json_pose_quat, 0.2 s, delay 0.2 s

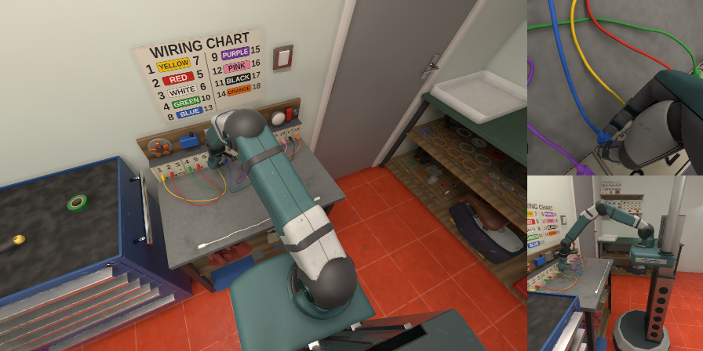R 695 120 54, 47 -50 -73, -6 80 -59, 1, tips 11 35 124, 16 56 126, 6 46 62. Base. Camera 11 150 828, 57 -19 -80, -32 -95 0
{"arm": {"position": [0.695, 0.120, 0.054], "rotation": [0.223, -0.106, 0.923, -0.296], "gripper": 0.001, "thumb": [0.011, 0.035, 0.124], "index": [0.016, 0.056, 0.126], "middle": [0.006, 0.046, 0.062]}, "base": [0.000, 0.000, 0.000]}

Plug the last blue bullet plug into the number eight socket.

{"arm": {"position": [0.696, 0.119, 0.048], "rotation": [0.294, -0.131, 0.898, -0.300], "gripper": 0.000, "thumb": [0.014, 0.046, 0.121], "index": [0.018, 0.045, 0.122]}}
